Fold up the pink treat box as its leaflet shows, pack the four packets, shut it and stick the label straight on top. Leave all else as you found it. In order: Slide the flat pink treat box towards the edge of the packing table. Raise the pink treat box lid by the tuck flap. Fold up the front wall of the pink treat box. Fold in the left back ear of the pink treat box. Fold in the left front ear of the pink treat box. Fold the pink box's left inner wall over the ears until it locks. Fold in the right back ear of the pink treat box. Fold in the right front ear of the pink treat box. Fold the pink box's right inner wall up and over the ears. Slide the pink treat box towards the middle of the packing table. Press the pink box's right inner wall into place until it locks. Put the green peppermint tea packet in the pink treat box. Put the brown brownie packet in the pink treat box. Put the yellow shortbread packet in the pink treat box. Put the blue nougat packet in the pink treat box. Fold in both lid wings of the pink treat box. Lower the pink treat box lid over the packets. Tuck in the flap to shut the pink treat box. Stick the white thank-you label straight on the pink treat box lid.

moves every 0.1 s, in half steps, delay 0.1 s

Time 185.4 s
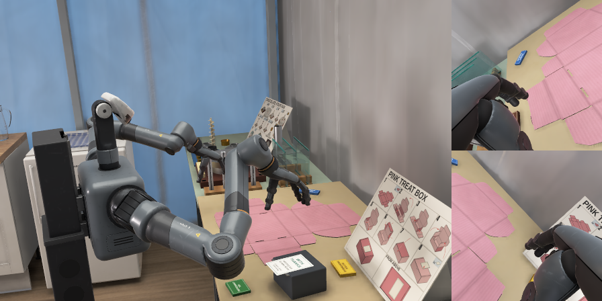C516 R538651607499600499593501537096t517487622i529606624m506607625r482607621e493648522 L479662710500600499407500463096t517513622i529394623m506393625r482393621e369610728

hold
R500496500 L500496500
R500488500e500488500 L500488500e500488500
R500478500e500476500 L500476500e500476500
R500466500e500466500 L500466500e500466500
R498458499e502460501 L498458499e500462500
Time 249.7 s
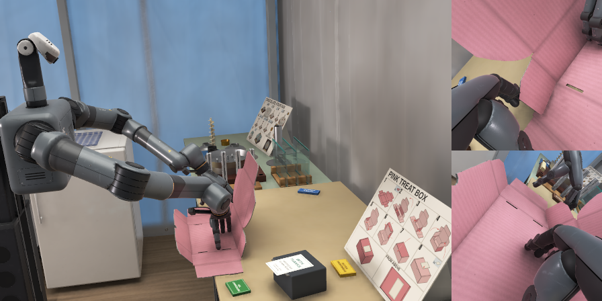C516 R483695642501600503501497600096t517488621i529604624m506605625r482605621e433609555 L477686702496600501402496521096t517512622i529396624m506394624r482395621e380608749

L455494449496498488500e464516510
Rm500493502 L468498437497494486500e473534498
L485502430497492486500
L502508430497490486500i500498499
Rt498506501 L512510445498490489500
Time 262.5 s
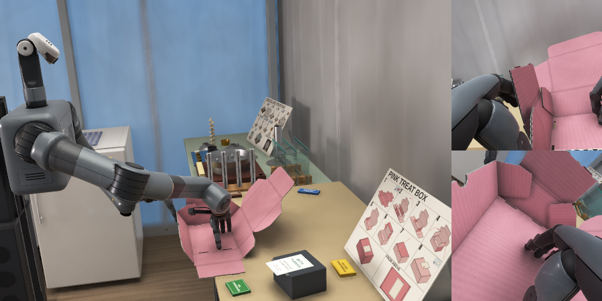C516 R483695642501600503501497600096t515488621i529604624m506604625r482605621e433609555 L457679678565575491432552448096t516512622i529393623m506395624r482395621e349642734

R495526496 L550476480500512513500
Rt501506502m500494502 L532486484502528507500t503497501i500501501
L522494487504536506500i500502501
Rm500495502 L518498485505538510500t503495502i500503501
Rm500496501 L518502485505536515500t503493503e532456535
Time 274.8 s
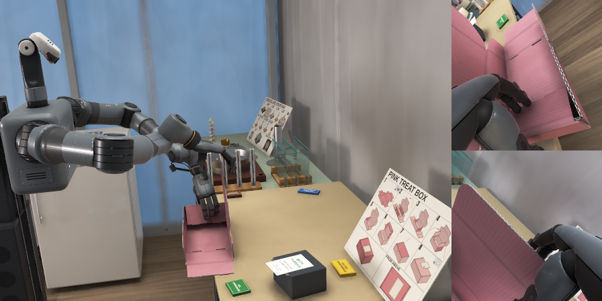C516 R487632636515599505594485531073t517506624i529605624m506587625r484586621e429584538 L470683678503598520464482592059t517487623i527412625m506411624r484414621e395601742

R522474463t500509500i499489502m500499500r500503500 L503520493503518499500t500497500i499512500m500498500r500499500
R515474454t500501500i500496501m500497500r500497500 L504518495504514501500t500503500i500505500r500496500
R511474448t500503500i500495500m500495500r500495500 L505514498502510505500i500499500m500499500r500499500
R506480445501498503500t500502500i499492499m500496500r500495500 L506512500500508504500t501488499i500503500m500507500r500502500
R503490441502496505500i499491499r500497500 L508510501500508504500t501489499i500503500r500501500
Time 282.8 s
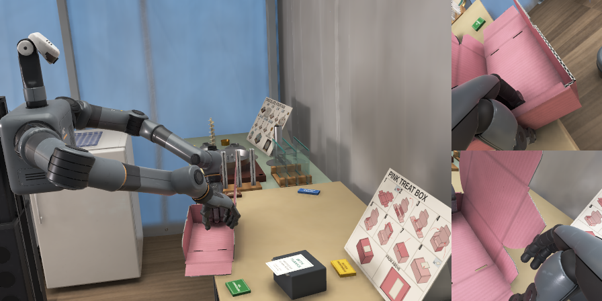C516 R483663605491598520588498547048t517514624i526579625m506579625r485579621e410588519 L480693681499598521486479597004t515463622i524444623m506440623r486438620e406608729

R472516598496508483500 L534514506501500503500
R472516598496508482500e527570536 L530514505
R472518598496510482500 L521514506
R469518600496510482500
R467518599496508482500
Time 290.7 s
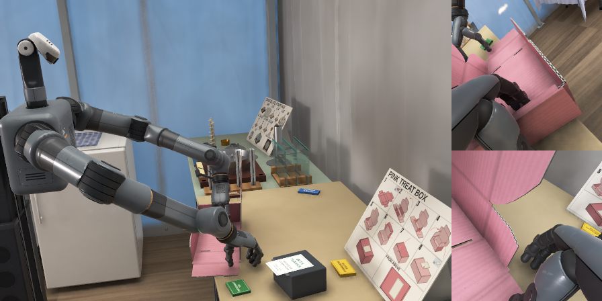C516 R501693597489597522591501541048t517514624i526579625m506579625r485579621e422600531 L484692676501600506499494600073t517496624i527411625m506402624r484410621e408612723

R502502501 L495526507i500498500m500512501
Lm500512501
Li500496500m500512501
hold
Li500495499m500511501
R503502503 Lm500511501
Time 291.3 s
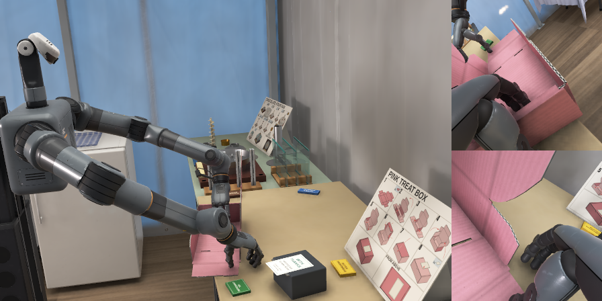C516 R501694596489597521591501540048t517514624i526579625m506579625r485579621e422600531 L484692676501600505499495600070t517496624i527413625m506406624r484410621e408612723

Li501494499
Li500496500m500511502
hold
Li500500501
R500502506500502500500 Li500503501
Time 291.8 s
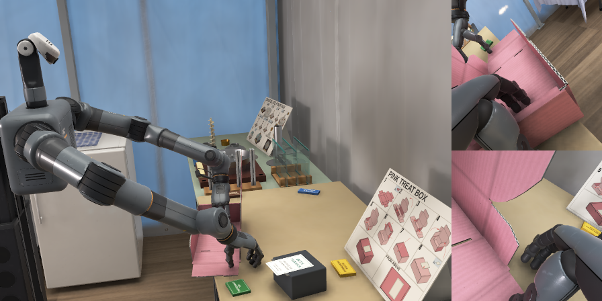C516 R501694597489597521591501540048t517514624i526579625m506579625r485579621e422600531 L484692675501600505499495600073t517496624i528406624m506408624r484410621e408612723

R493500525 Li500504500
R483498539501502498500 Lm500509502
R463500535500498496500 Li500503500m500508501
R443500528496492492500
R432494532495488485500 Lm500508501
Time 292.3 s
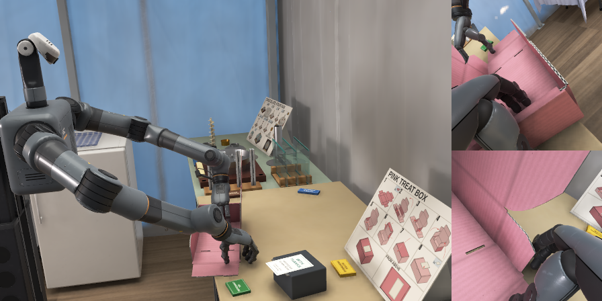C516 R496693603491597521592499540048t517514624i526579625m506579625r485579621e418605529 L484692675501600505499495600071t517496624i527410625m506408625r484410621e408612723

R434490546492486480500e458532476
R451484563490488471500e464548493
R472482575490494464500e470568512 Li500499500m500507502
R493488583496508464500e474588535
R512494581502520467500e481596557
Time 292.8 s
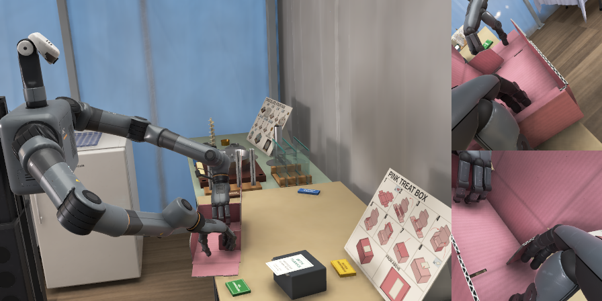C516 R482689615513598514586482548048t517514624i526579625m506579625r485579621e408617526 L484692675501600505499495600070t517496624i527410625m506408624r484410621e408612722

R522502572503530474500
R524508562504536482500 Lm500507501
R519506547502532488500
R513500528501520492500
R502484505501502498500 Li500501500
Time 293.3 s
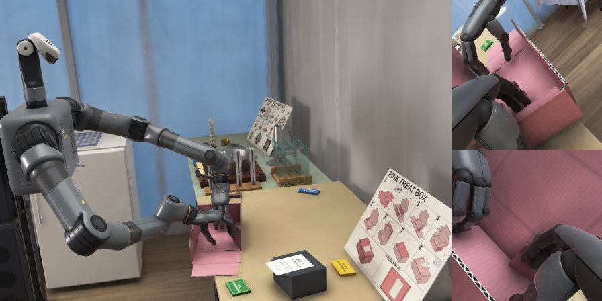C516 R487688633537592510589462524048t517514624i526579625m506578625r485579621e405639543 L484692675501600505499495600071t517496624i528410625m506407624r484410621e408612723

R489464485499488504500
R473442469497478509500e502446430
R458432459495478513500m500501500e498430418 Lm500507502
R441446452496492516500e484440428
R425466450496508516500e470460442
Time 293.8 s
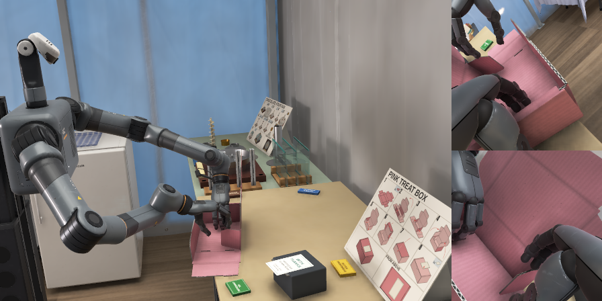C516 R481676627532594512588466532048t517514624i526579625m506579625r485579621e404630533 L484692675501600505499495600071t517496624i528410625m506407624r484410621e408612723

R414482449494518515500e462474454
R411492454494518515500e457482460
R408510466496514511500e452492469 Li500501500
R408524476497508507500e450498475
R424528487
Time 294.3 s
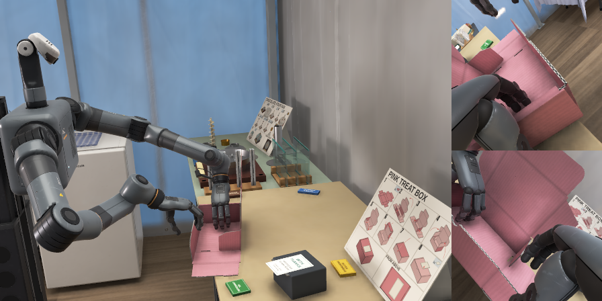C516 R457671614522597506595477523048t517514624i526579625m506579625r485579621e393623520 L484692675501600505499495600071t517496624i527410625m506407624r484410621e408612723

R446524495
R475514499
hold
hold
hold
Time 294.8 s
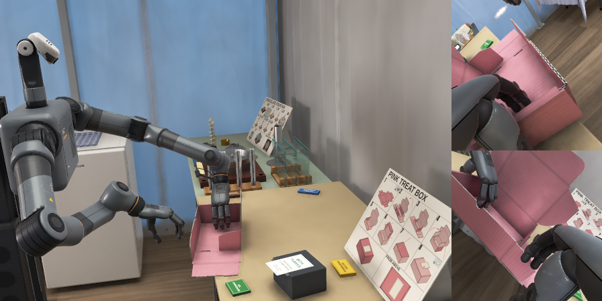C516 R444675612521598505595479521048t517514624i526579625m506579625r485579621e386624517 L484692675501600505499495600071t517496624i527411625m506407624r484410621e408612723

R506526502
R508552501
R511572500499500502500e495522513
R515580499e499522515
R528560500499500504500
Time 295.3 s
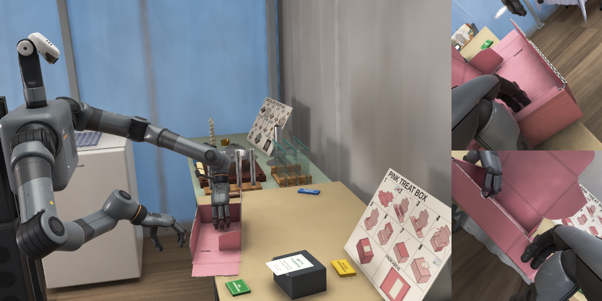C516 R446687611520598505595479521048t517514624i526579625m506579625r485579621e385628520 L484692675501600505499495600071t517496624i527411625m506407624r484410621e408612723

R541532498498500506500
R563508502499500508500
R579494506498500512500
R582480520497502514500e566492529
R573470540497504514500e570498541
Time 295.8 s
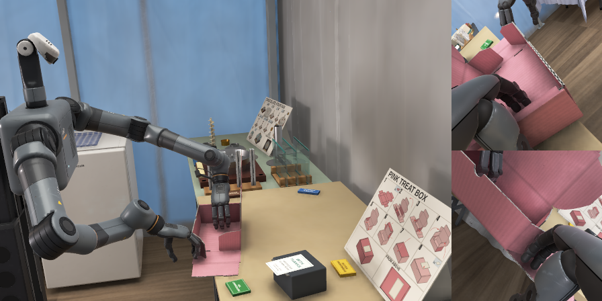C516 R458692612514599503596485522048t517514624i526578625m506579625r485579621e392629523 L484692675502600505499495600071t517496624i527411625m506407624r484410621e408612723

R545468562496506516500e567508555
R516470577497512520500i500501500
R493480581496518522500i500501500
R480490576497520520500i500501500
R476496559499516515500
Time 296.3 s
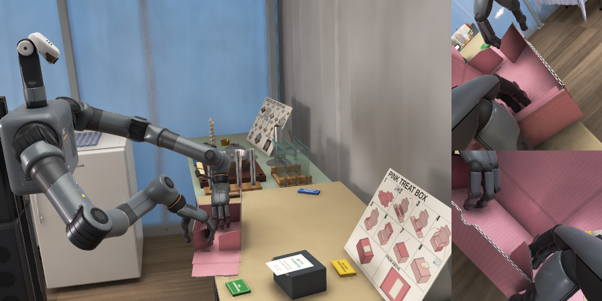C516 R466685627497600500599503513048t517514624i526579625m506579625r485579621e409632539 L484692675501600505499495600071t517496624i527411625m506407624r484410621e408612723

R483500534499512508500 Lm500506502
R496502500500502500500
R509504469501492492500e491486462
R523506438502482484500e477470430
R526508418502478477500e460462413
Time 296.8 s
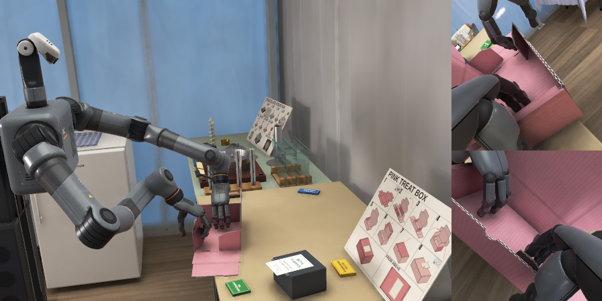C516 R463684631495600500599505509049t517514624i527580625m506579625r485579621e409633540 L484692675501600505499495600071t517496624i527411625m506407625r484410621e408612723

R507508417501480479500e449462415
R483508425502486484500i500499500e443464423
R454510434502492488500e436466431
R436510442501498492500
R438508453501500496500
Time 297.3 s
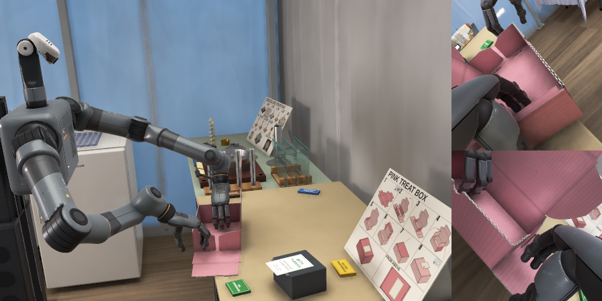C516 R461686611511599502597489522048t517514624i526579625m506579625r485579621e396625523 L484692675501600505499495600071t517496624i527411625m506407625r484410621e408612723

R455506466501500498500
R478504483
hold
hold
hold
